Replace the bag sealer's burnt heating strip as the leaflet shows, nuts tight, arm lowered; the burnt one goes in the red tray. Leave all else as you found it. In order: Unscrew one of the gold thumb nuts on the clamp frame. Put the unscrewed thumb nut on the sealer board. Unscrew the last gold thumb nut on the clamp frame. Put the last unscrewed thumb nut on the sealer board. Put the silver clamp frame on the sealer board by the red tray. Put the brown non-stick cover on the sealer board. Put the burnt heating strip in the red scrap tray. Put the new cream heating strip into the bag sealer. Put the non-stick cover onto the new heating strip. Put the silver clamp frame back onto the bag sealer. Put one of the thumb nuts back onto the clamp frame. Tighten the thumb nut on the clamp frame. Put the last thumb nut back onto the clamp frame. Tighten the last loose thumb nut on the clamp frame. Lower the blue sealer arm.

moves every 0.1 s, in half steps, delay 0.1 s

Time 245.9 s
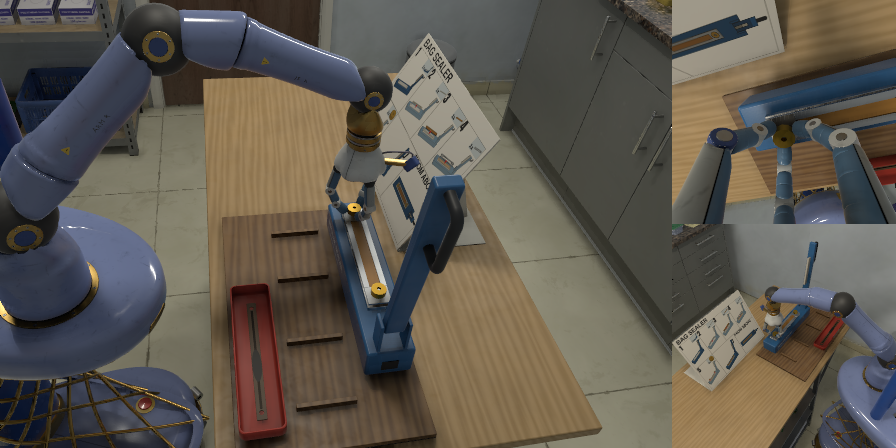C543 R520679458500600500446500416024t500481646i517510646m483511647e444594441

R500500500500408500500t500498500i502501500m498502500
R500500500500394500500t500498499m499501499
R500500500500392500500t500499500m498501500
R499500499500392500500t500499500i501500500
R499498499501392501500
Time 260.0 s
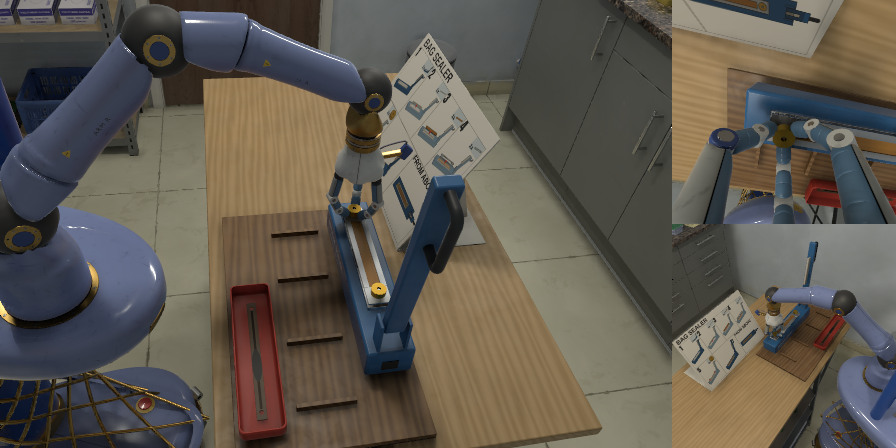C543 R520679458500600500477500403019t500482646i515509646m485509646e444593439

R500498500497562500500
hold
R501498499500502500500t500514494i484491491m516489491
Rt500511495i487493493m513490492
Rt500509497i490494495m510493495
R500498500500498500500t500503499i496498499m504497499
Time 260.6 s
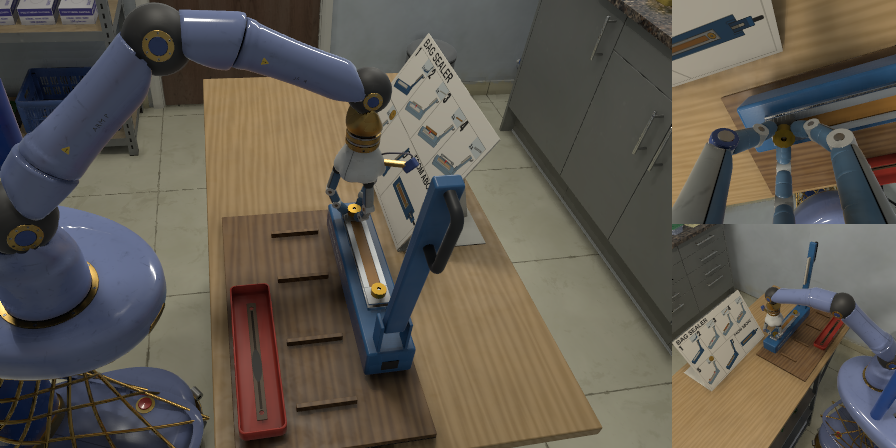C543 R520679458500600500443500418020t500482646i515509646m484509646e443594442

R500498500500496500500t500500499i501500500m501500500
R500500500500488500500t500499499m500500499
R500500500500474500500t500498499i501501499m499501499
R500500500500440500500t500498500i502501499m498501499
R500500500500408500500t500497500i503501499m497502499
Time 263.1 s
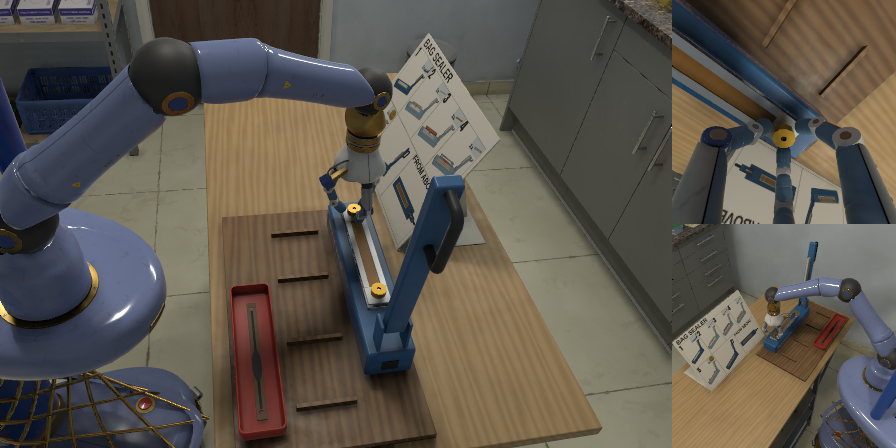C543 R520679457500600500457500590031t500476646i520511646m479511646e452595418

R500500500500390500500
R500500500500398500500
R500500500500436500500
hold
hold
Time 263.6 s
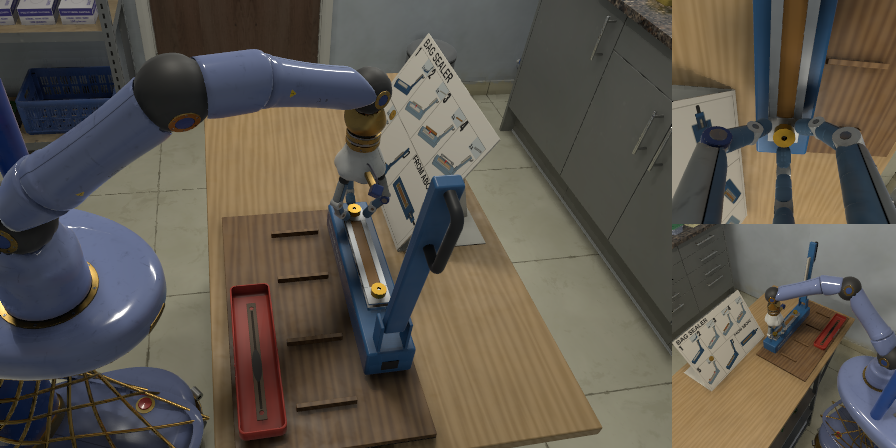C543 R520679457500600500403500523031t500476646i520511646m479511646e455597413

hold
Rt500502500i498500500m502500500
R500498500500504500500t500504500i497498500m503499500
R500498500500506500500t500504500m503498500
R500500500500506500500t500504500i497498500m503498500
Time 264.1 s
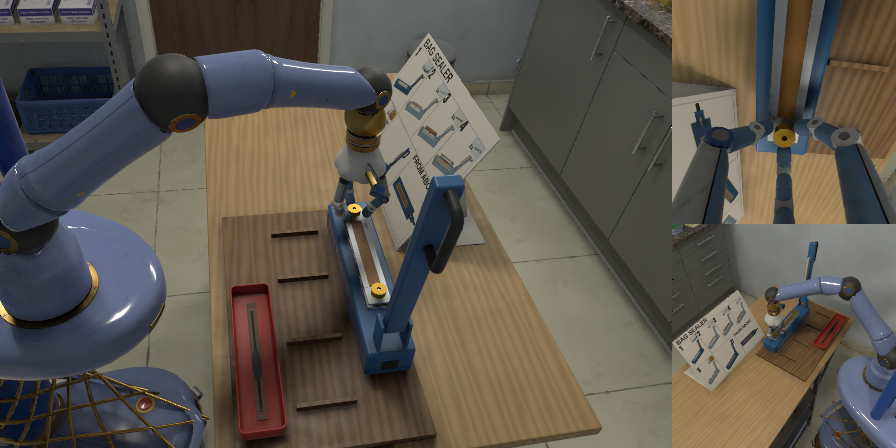C543 R520679457500600500403500524027t500478646i518510646m481511646e455597413

R500500500500514500500t500504500i496498500m503498500
R499500501500528500500t500504500i501501500m503498500
R499500501500562500500t500504498i495497498m505497498
R497500500500594500500t500512494i483491491m515491492
R497500500500608500500t500520489i474486484m523486485
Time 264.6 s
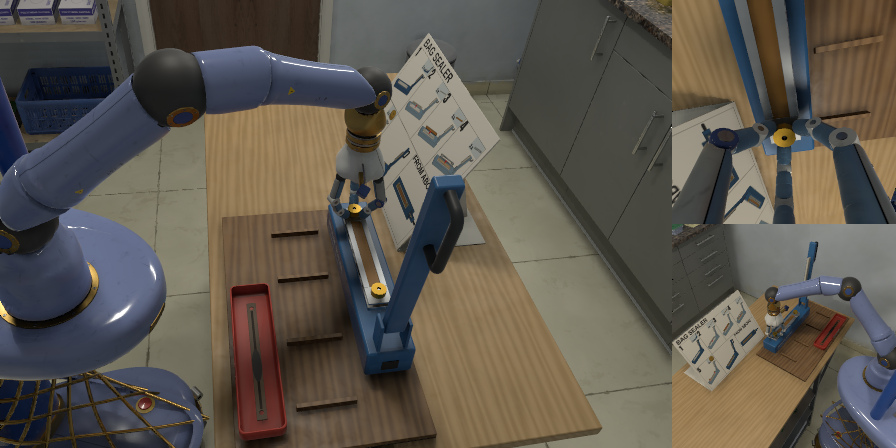C543 R520679457500600500417500556022t500481647i517509646m484509646e454596414

R500500500500610500500t500523487i472485481m526485481
R499500501500610500500i474486482m526486482
R499498501500608500500
R499498501499608501500
R499498501499610501500
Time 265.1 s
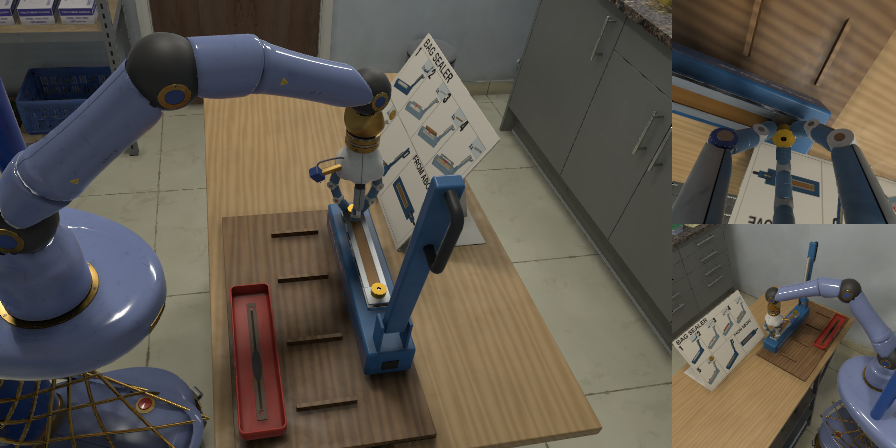C543 R520679457500600500506500600019t500482646i515509645m485508645e451594420

R499498501500610500500
R499498501500610500500
R500498503500610500500
R501498501500610500500
R500498500499610499500
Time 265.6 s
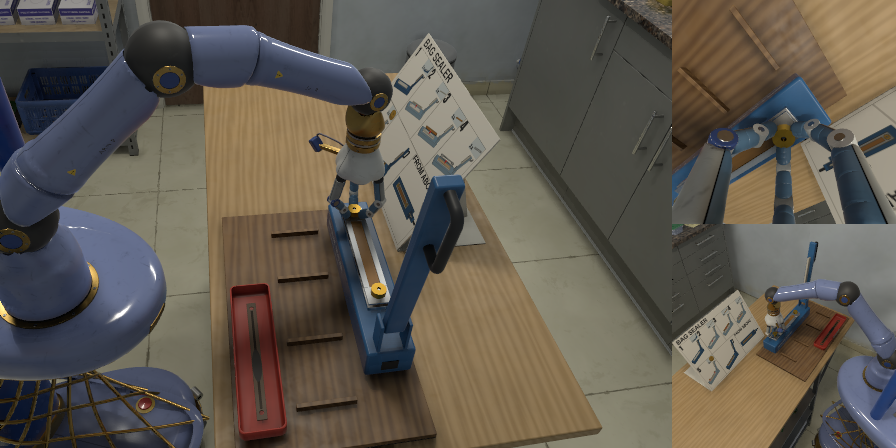C543 R520679457500600500589500545019t500482646i515509645m485508645e449593426

R500498500499610499500
R500498503500610500500
R501498501500610500500
R500498500500610500500
R500498500500602500500
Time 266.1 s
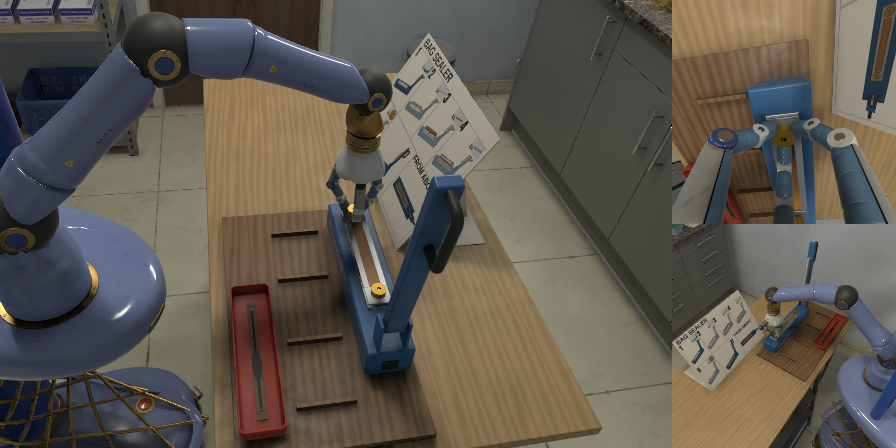C543 R520679457500600500584500446019t500482646i516508645m485509645e447593432

R501498501499564499500i474486482m524484482
R501498501499524499500i473489482m523481482
Rt500521488i472491483m522478482
hold
R500498500t500516492i479492489m518485488
R500498500500498500500t500506498i492498497m506494497
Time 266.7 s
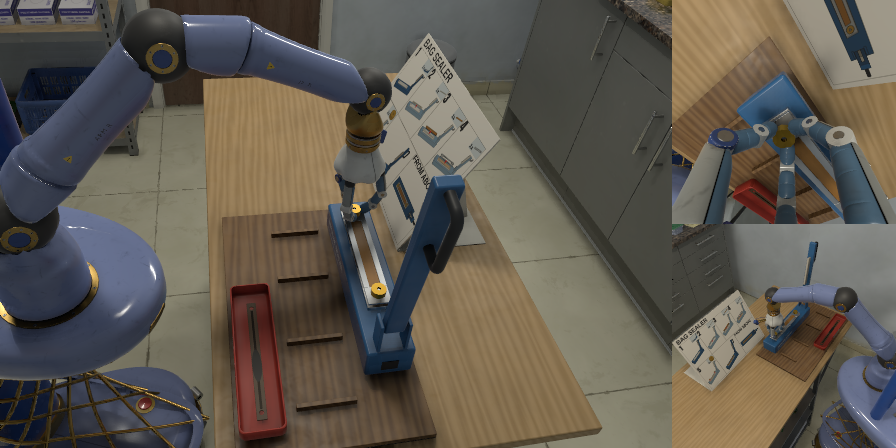C543 R520679458500600500557500418019t500483645i517504645m487512645e446593435

R500498500500494500500t500499500i501500500m500501500
R500498500500486500500t500499500i501500500m499501500
R500500500500476500500t500498499i501501499m499501499
R500500500500452500500t500498499i501501499m499501499
R500500500500436500500
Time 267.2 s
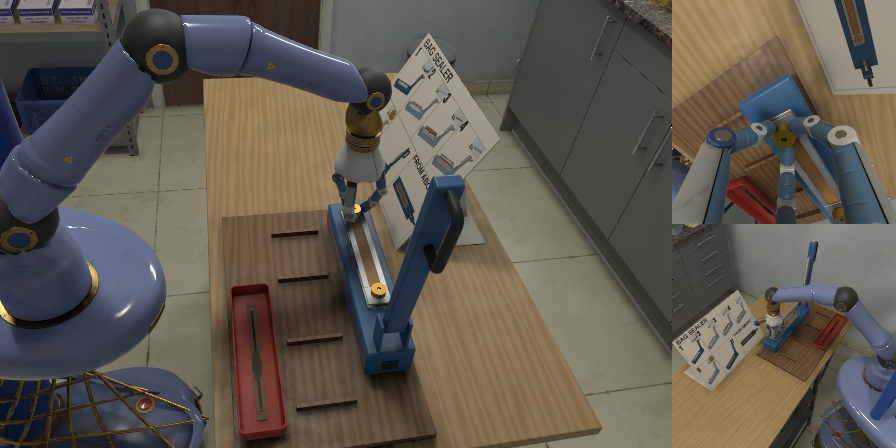C543 R520679458500600500569500427025t500480646i519506645m485514646e446593434

R500500500500454500500t500499500
Ri501500500
R500500500t500499501i501502501m498499501
Rt500498501i501504501m497498501
Rt500500501i498504501m498496501
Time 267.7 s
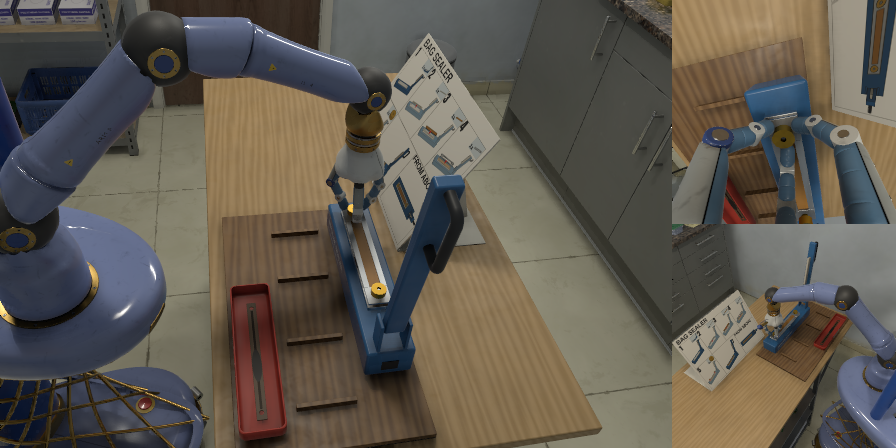C543 R520679458500600500586500448028t500478646i520507645m483514646e446592432

R500498500500502500500t500504501i496501501m502495501
R500498500500504500500
R500500500500504500500t500505500i496498500m504497500
R500500500500506500500t500500499i495498500m500499499
R500500500500514500500t500502499i499500500m502498499
